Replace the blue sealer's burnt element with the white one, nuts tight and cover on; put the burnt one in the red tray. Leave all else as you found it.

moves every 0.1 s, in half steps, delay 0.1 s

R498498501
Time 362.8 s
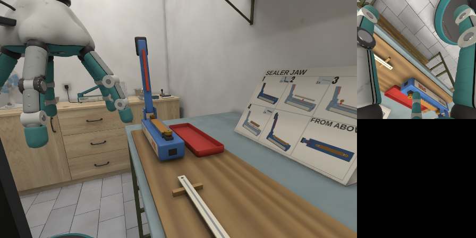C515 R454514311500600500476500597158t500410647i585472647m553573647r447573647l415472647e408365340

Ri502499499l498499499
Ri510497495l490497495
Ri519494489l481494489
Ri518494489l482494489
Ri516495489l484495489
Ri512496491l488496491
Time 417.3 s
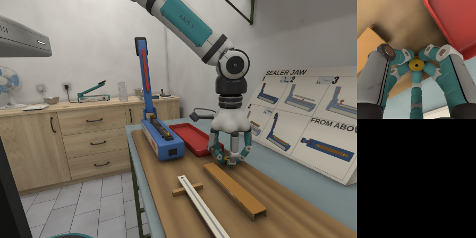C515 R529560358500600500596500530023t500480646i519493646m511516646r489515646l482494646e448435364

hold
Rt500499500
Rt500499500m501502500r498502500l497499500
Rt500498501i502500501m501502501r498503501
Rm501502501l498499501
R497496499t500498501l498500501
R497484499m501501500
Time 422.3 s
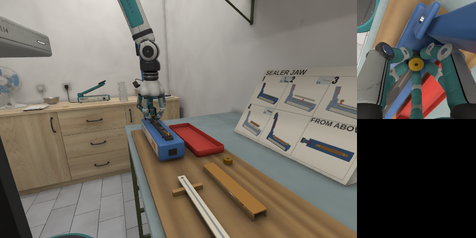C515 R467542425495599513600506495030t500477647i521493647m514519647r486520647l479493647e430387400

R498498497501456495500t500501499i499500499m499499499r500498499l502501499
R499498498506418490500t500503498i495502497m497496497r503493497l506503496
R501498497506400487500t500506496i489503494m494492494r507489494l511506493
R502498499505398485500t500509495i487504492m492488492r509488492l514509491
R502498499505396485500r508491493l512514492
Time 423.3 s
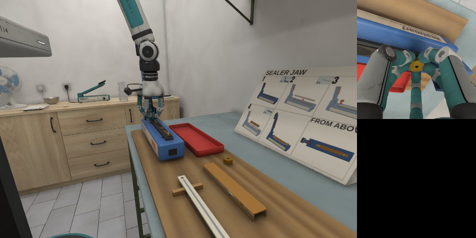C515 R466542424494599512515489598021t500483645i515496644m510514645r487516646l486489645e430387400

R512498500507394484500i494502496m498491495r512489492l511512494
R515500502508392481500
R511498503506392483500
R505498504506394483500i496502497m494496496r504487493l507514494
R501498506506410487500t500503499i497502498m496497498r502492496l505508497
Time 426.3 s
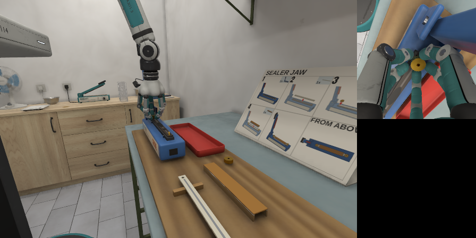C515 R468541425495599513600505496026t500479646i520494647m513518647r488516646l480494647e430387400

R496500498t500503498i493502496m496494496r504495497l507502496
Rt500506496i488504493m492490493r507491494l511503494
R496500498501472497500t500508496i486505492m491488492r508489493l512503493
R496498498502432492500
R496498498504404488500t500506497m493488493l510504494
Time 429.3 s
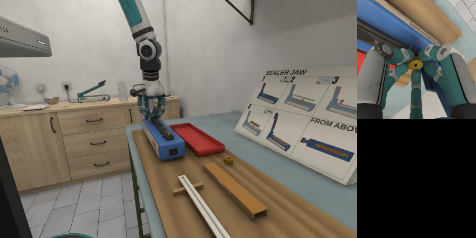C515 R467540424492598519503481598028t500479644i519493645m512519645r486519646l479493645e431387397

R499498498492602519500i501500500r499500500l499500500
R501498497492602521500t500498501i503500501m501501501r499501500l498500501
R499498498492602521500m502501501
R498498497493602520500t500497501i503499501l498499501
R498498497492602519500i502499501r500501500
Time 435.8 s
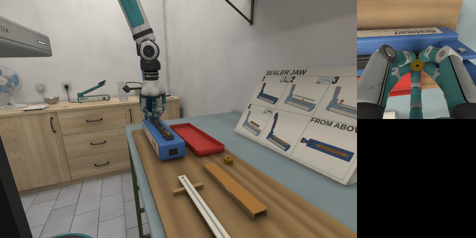C515 R468541425495599512556493582020t500483644i518495645m511516646r488514646l484495645e430387400

R495496496506396487500
R495498496504396488500t500505498m492486492r512490492l510505494
R495498496504394488500i489501495r512490491
R495498496506394487500
R495498496506396487500
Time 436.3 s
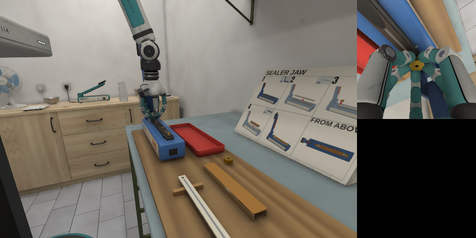C515 R468541425495599511455488588020t500483644i517496644m510515646r488514646l483495645e430387400

R495498496506396487500
R495498496506418490500t500503499i495501498m497493496r507495496l506503497
R495498496504458495500t500501500i500501500m500501500r500500501l501500500
R495496496505488501500t500500499i501501500r500501500l500500499
R497494495512498504500t500500499i501500500m501501500r500501500l500500499
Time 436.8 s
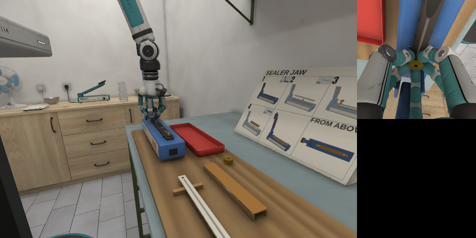C515 R468541425496599512406492533021t500482646i516494645m510515646r487514647l482494646e430387400

R497492495512522509500t500500499i501500500m501501500r500501499
R498494497504562514500t500500499i502500500m501502500l500500499
R499496498497592518500t500498499i503499500m502503500r498502499l499500499
R499498498493602520500
R500498496492602521500
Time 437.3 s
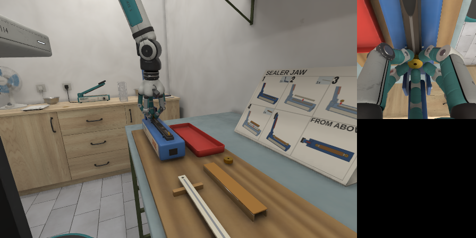C515 R467540425493598519427482566025t500479645i519494645m511517646r486516646l479494646e431387397

R500498496492602521500
R499498498492602519500t500501500
R499498498492602519500t500499502i502499501m502502501r500502501l499499501
R499498498493602520500t500498502i503499502l498499501
R499498498493602520500t500497502r500502501
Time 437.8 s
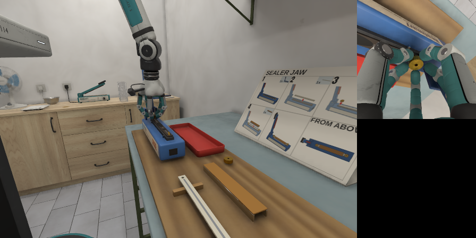C515 R467540425493598519515482597029t500478645i520494645m512519646r485518646l479493645e431387397

R499498498493602520500i502499501
R499498498492604521500m501500500r500501500l499500500
R498498497492606521500t500499500
R498498497492606521500i501500500
R499498498492600519500
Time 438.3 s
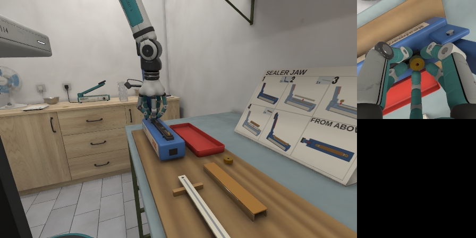C515 R467540425492598519590499543033t500475647i522492646m514520647r485520647l477493646e431387397

R499502498492564510500
R497502499488524500500t500502500i499500500m499498500r501499500l501500500
R498502501491502496500t500505500i496501500m497496500r503496500l504501500
R498500501493498497500m497496500
R499500498496500498500t500505500i496502500m496495500r503496500l504501500
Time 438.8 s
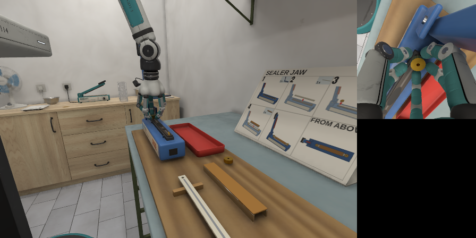C515 R467541425494599514600506496030t500477647i523493646m514519647r486519647l477493646e430387399

Rt500504500i495502500m499499499r503497500l504501500
Rt500501499i499500499m498498498r501499499l501500499
Rt500503498i495502497m495494496r504495497l505502497
R498498497500492500500t500506496i490503494m492489494r506491494l509503495
R498498497502454496500t500508496i488504493m491488493r508489493l510504494
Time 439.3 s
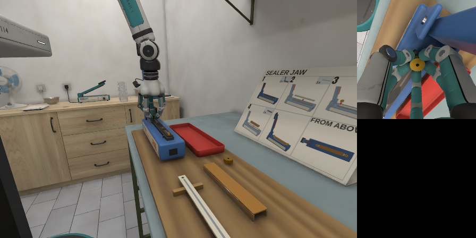C515 R468541425495599512600505496023t500481646i519494646m512516647r489515646l482494645e430387400

R496498498504414491500t500508496i487504493m491487492r508489493l511504494
R495496496506396487500t500508496
R495496496505392485500r509490493
R496498498505392485500m492486492
R496496498504394488500m492486491
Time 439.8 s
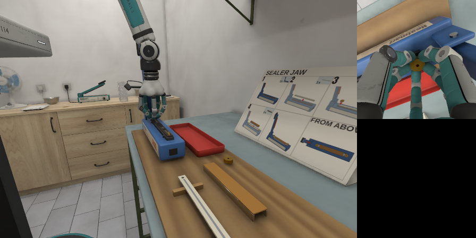C515 R468541425495599512578496563020t500483645i517495645m510516646r489514646l484495644e430387400

R496496498504396488500
R496498498504396488500
R496498498504396488500
R496498498506394487500i490502495m493485491r511489491
R495496496506394487500
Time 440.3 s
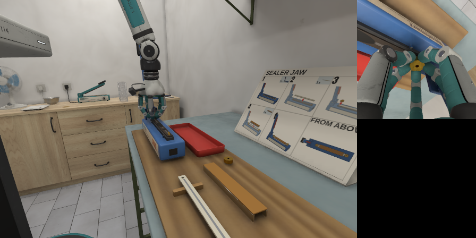C515 R468541425495599511492488599020t500484645i516495645m510516646r488514646l483495645e430387400

R495498496506396487500
R495498496504396488500
R495498496504396488500
R495498496506418490500t500503498i496501498m497493496r506494496l507503496
R495496496504460495500t500501500i500501500m500501500r500500501l501500500
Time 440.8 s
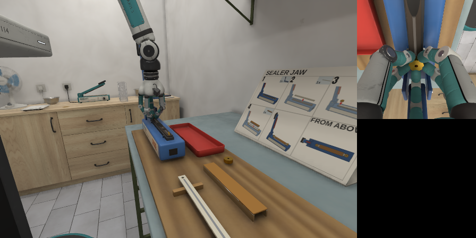C515 R468541425496599511413491549019t500483645i516495644m510515646r488514646l482494646e429387400

R497496495507488500500t500500499i501500500m501501500r500501500l500500499
R497494495512498504500t500500499i501500500m501501500l500500499
R497494495512524509500t500500499i501500500m501501500r500501499
R498494497504564514500t500500499i502500500m501502500l500501499
R498496497495592519500t500498500i503499500m502503500r498503500l498500499
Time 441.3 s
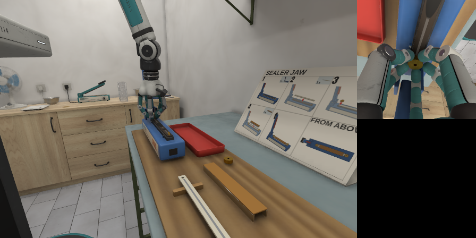C515 R467541425493598518408487538023t500480645i517494645m511516646r488516647l480493646e430387398

R499498498493600520500t500497500
R499498498493602520500i502500500
R501498497493602520500t500499500r499501500
R501498497492602521500t500499501i502500501m502502501r499501500l499499501
R499498498492602521500t500498501i503499501r499501500
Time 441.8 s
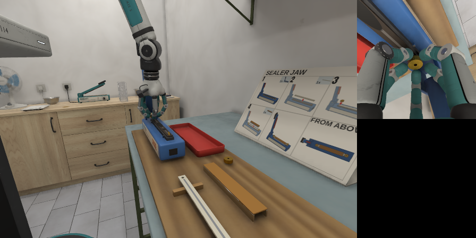C515 R467540425493598519476480595030t500477645i520494645m512519646r486519646l478493645e431387397

R499498498492602519500i503499502r500502500
R498498497492602519500
R498498497493602520500m501500500r500501500l499500500
R499498498493604520500t500499500i501499500
R499498498492606521500
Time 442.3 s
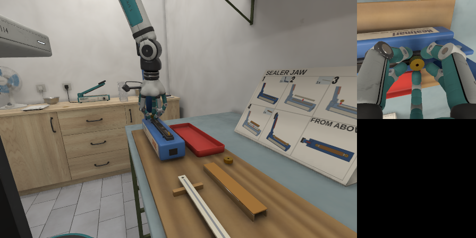C515 R467540424492598519566491574033t500476646i523493647m514520647r485520646l477492646e431387397

R499498498492606521500
R499498498492600519500
R497500499492564510500
R497502499489524502500t500501500i499501500m499499500r501499500
R497502499489504497500t500504500i496502500m497496500r503496500l504501500
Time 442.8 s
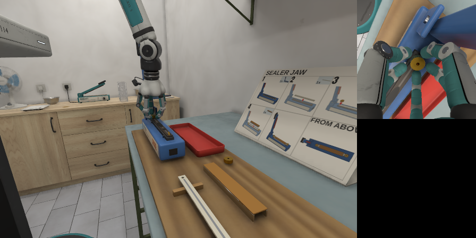C515 R467540425493598519600507501034t500475646i524492646m515520647r485520646l476492646e431387398

R500502500492500495500
R499500498t500504500i496501500m497496500r503496500
Rt500504500i496501500m497496500r503496500l504501500
Rt500504500i496501500m500499499l504501500
Ri500499500m500500499r500499500
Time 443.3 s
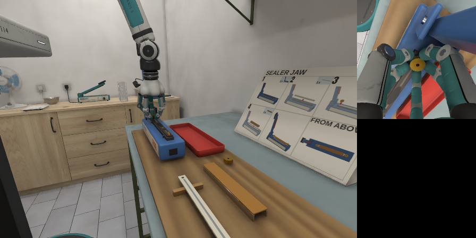C515 R468541425495599512600505496024t500480646i520494647m512517647r488516647l480493646e430387400

R496498498500492500500t500501499i496501498m496495497r503496498l502501499
R498498497501454495500t500505497i490503495m492490495r506492495l507502496
R499498498504414491500t500506497i489504494m492489494r507490494l508503495
R496498498504396488500t500506496i488504493m493488493r508490493l508503495
R496498498506392487500t500507496i488504493m493487492r509490492l509504494
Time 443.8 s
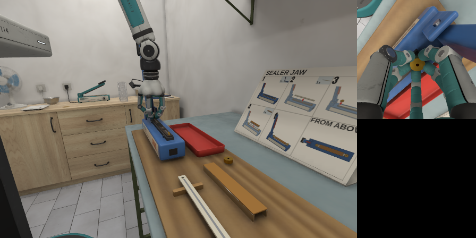C515 R468541425495599512596502528020t500483646i518494646m510516647r489514647l484494645e430387400

R496498498506390487500t500507496i487504493m492485491r510489491l510505494
R496498498504390488500
R496498498503394486500
R496498498506396487500
R495496496506396487500
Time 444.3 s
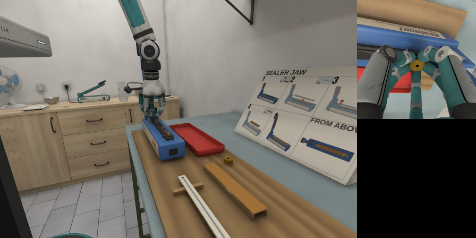C515 R468541425495599511528491596020t500484645i517494645m510516646r488514646l484494645e430387400

R495498496504396488500
R496498498504396488500
R496498498506396487500i490503494m494484491r511488491l511506493
R495498496506396487500
R495498496506398487500i491503495m494486492r511489492
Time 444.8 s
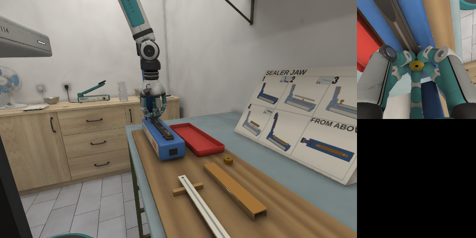C515 R468541425496599511437488576019t500483645i516494645m509516646r488514646l483494645e430387400

R495498496504424491500t500503499i496502499m498493497r505494497l506503497
R495496496502464496500t500501500i500501500m500501500r500501500l501500500
R495496496507490500500t500500499i501500501r500501500l500500499
R497494495515500505500t500500499i501500500m501501500r500501500l500501499
R499494494511528510500t500500499i501500500m501501500r499501500l500501499
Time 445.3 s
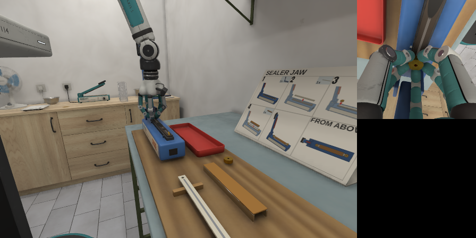C515 R468541425495599513406491532022t500481646i517493645m509516646r488515647l481492646e430387400

R498494497502568515500t500500499i502500499m502502500l500501499
R499496498495594519500t500497499i503499500m502503500r498503499l498500499
R499498498493602520500m502503500l498499499
R499498498493604520500r499502500
R498498497492602519500t500499501i502500500m502502500r499502500
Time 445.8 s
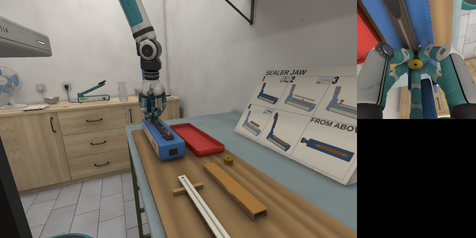C515 R467540425493598519442480579028t500479644i519493645m511519646r486518646l479493645e431387397

R500498496492602519500t500499502i503500501m502501501l499500501
R499498498493602520500t500498501i503500501m503501500l499500501
R499498498493602520500t500498501l499500501
R499498498492602521500i502500501l499500501
R499498498492602521500
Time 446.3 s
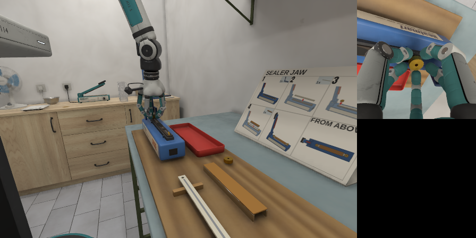C515 R467540425493598519535485592033t500476646i522493646m514520646r485520646l477492646e431387397

R499498498493604520500
R501498497493606520500m500501501
R499498498492608521500
R499500498492598519500
R497502499491558508500
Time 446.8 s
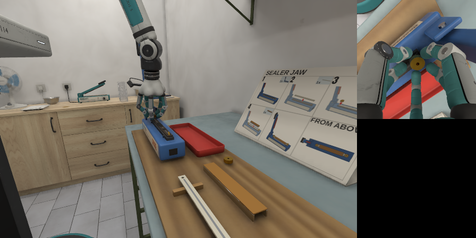C515 R468540425492598519597504523034t500475646i523493646m515521647r485520646l476492647e431387397

R497502499488520500500t500501500i498500500m499498500r501500500l502501500
R497500499491502496500t500504500i495501500m497495500r503497500l505502500
R499500498493500497500
Rt500504501i495502500m497495500l505502500
Rt500504501i496501500m497496500r502497501l504501500
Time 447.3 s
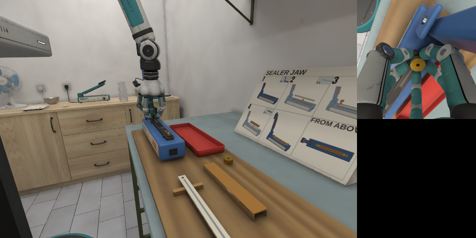C515 R467541425495599513600506496028t500478646i520493647m513518647r487518646l479493647e430387400

Rt500504500i500500499m499500499r502497500
Rt500502498i495502497m496496497r502497498l504501498
R498500497501490497500t500504496i491504494m494492494r504494495l508503495
R499498498503450493500i490503495m494491495r504495496
R496498498504412491500t500506497i488504494m493489494r505493496l509503495
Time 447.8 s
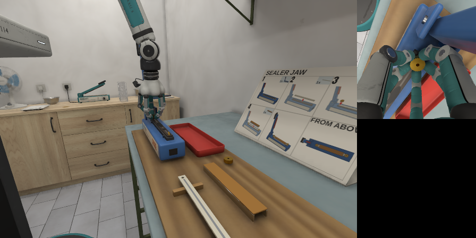C515 R468541425495599513600505499022t500482646i519494646m512516647r489515646l484495646e430387400

R498496497504394488500t500506497i487504494m492488493r507492495l511504494
R496496498505392485500t500507497i485504493m491486492r509491494l512505493
R496496498505392485500r509491493
R496496498504392488500m492485491
R497498499504392488500i487504493r510490493
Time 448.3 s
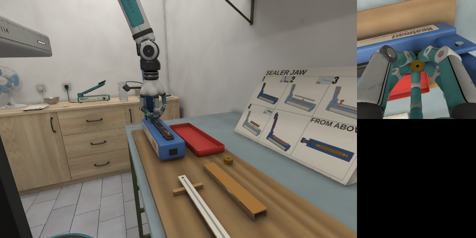C515 R468541425495599512562494578020t500484645i517494646m510516647r488515646l484495646e430387400

R496498498506394487500
R496496498506396487500
R496498498506398487500t500505497r511491492l513505492
R496498498504396488500
R496498498503396486500
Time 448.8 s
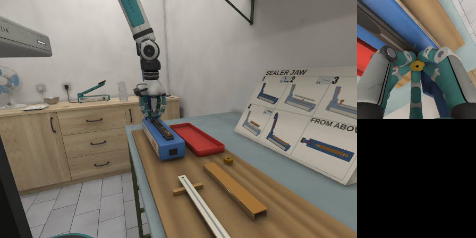C515 R468541425495599512469487594020t500484645i516495645m510516647r488515646l484495646e430387400

R495498499506396487500
R493496497506398487500t500504498i490503495m494486492r510491493l512506493
R495498496505428492500t500503499i495502498m498494497r505496497l506503497
R495498496505468497500t500501499i500501500m501501500r499500500l501501499
R497496495508492502500t500501499i501500500l500501499
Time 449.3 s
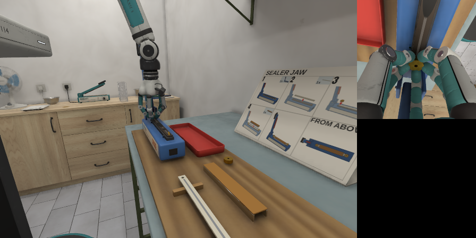C515 R468541425496599511407492536020t500482645i516494645m509515646r488515646l483493647e429387400

R497494495512502504500t500500499i501500500m501502500r499501500l500501499
R498494497511532510500t500500499i501500500m501502500r499501500l500501499
R498494497502572515500t500499499i502500500m502502500r499502500l500501499
R498496497495596519500t500497500i503499500m503503501r498503500l498500499
R499498498493602520500t500497500i503499500r498502500
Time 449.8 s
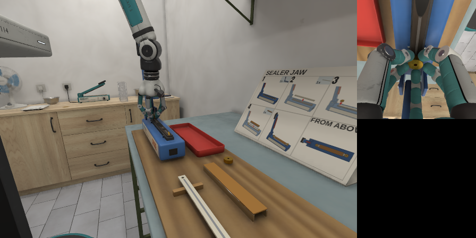C515 R468540425493598519412485546024t500481645i518494646m510517646r486516646l480493647e431387397

R499498498493602520500t500499500m501502500r499501500
R499498498493602520500i502499500m501502500l498499500
R499498498492602521500t500499501i503499500m502501500r500501500
R499498498492602521500t500497501
R499498498492602519500i502500500
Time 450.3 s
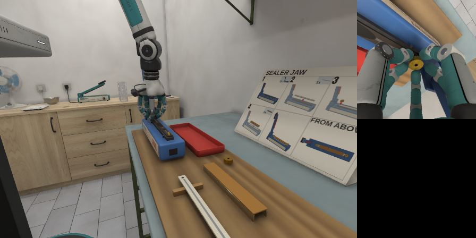C515 R467540425492598519499481598030t500478645i521493646m513520646r485519646l478492646e431387397

R498498497492602519500t500498501i501500501r500501500l499500500
R498498497493602520500i501500501
R499498498492604521500t500499501l499500501
R501498497492606521500
R499498498493608520500
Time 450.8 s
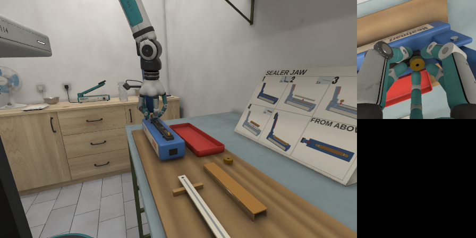C515 R467540425492598519582496557034t500475646i524492646m514520647r485520646l476492646e431387397

R499498498492596519500
R497500499491554508500
R497502499488518500500t500503500i498501500m499498500r501499500l503501500
R497502499491502496500t500505500i496501500m497496500r503497500l506502500
R500500500493498497500t500505500i495501500
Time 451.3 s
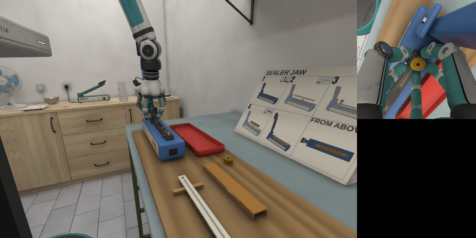C515 R467541425493599515600508496034t500475647i523493647m514520647r485520646l476492647e430387399

R499500498t500505500i495501500m497496500r503497500l506502499
R499500498499500498500t500504500i496501500m497496500r503496500
R498498497t500501499i499501499m499498499r501499499l502501499
Rt500503498i494502497m496495496r503496497l506502497
R498498497502486499500t500506496i490503494m493491494r505493495l510503495
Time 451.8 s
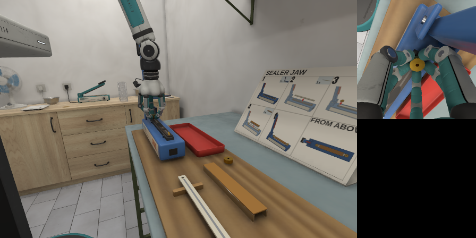C515 R468541425495599512600506496023t500481647i519494647m512516648r488516647l483494647e430387400

R498498497503446493500t500507497i489503494m493490494l510503495
R498498497504410488500t500506497
R498496497504394488500i489503494m493490494r506494496l509504495
R498496497504392488500t500506497i487503493m492488493r507493495l511504494
R497498499506392487500t500507496i486503492m491486491r508491494l512505493
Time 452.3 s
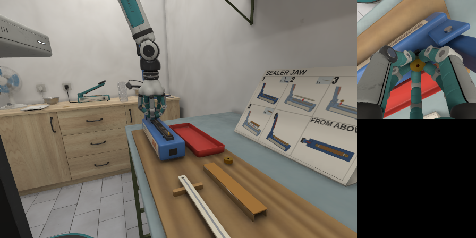C515 R468541425495599512591500541020t500483645i518495646m511516647r489515645l484495646e430387400

R496498498505392485500
R496496498505394485500i486502493m492486491r509491494
R496496498504394488500l513505492
R496498498504396488500t500506497i487501494r510491493
R496498498506396487500
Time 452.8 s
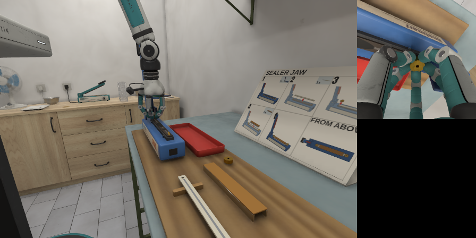C515 R468541425495599511505489599020t500484645i517496645m510516646r488515646l484495646e430387400

R496496498506396487500
R496498498504396488500
R495498499504396488500
R493498497504400488500t500505497i490501495m494488493r510492493l512505493
R495498496505432492500t500503499i496501499m497495498r504497498l505502498
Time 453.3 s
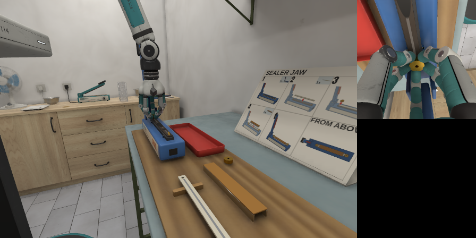C515 R468541425496599511420490560020t500483645i516495645m510515646r488515646l483495646e429387400

R495496496505472497500t500501500i500501500m500501500r500501500l501500500
R497494495508494502500t500500499i501501500l500500499
R497494495513502506500t500500499i501501500m501502500r500501500
R497494495511536510500t500500499i501500500r500501500l500501499
R498494497502576515500t500499500i503499500m502503501r499502500l499500499
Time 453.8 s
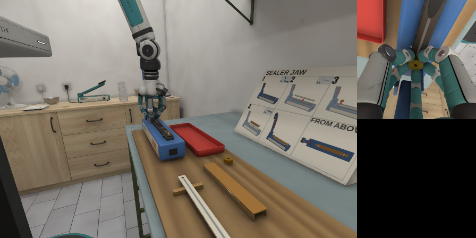C515 R468541425494599516406489532023t500481646i517495645m510516646r487516646l481493647e430387398

R499496498495598519500t500497499i504499499m503503500r497503499l498499498
R499498498493602520500m502503500r498502499
R499498498493602520500i502500500r499501500l499499499
R501498497492602521500
R501498497492602521500t500499501i502499501m501501500r500501500l498499501
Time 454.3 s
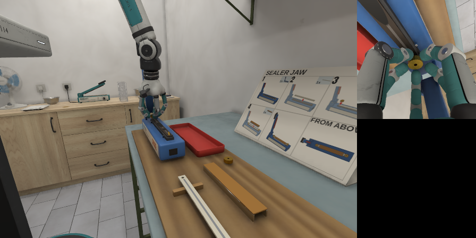C515 R467540425493598519454480587030t500478645i521494645m513519646r485519646l479493645e430387397

R499498498493602520500t500498501i502499501r500501500
R498498497493604520500t500498501
R498498497492606521500t500498501i502499501r500501501l499500501
R499498498492606521500
R499498498493606520500
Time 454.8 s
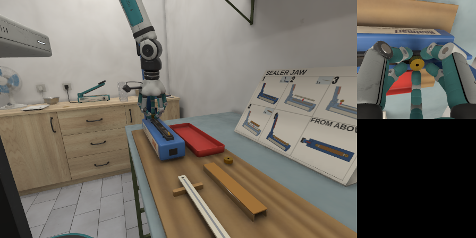C515 R467540424492598519557489582033t500476646i523493646m514521646r485520646l477492646e431387397

R499498498493606520500m501500501
R499498498492608521500
R499500498491588517500
R497502499490546506500
R497502499489512497500t500502501i498501501m498497500r502497500l503501500
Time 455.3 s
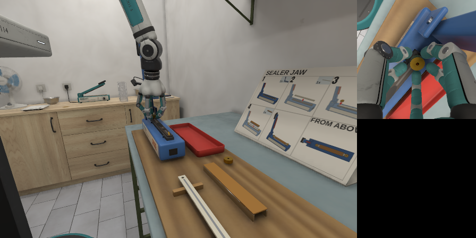C515 R468540425492598519600508502034t500475646i524492646m515521647r485520647l476492647e431387397

R497502499491500496500t500504501i496501501m496495500r503496500l505501500
R499500498493500497500t500505500r503496500l505502500
Rt500506500i494502500m496495500r503495500l505502500
Rt500503499i496501498m497496498r502497498l503501498
Rt500505497i492503495m495493495r505494496l507502496
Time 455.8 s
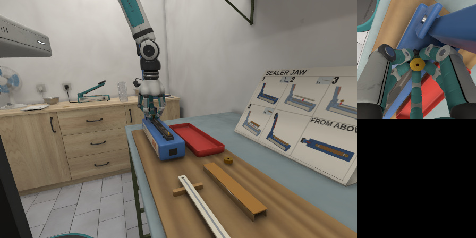C515 R468541425495599512600506496024t500480647i520494647m512517648r488516647l481494647e430387400

Rt500506496i490503493m493491493r506492494l509503494
R496498498502480499500i490504494m493491493
R496496498503436493500t500506496i489504494m493490493r506492494l509503495
R498496497504404488500t500505498i491503496m495490495r505494496l507502497
R496496498506392487500t500506497i489503495m494489494r506493495l509503496
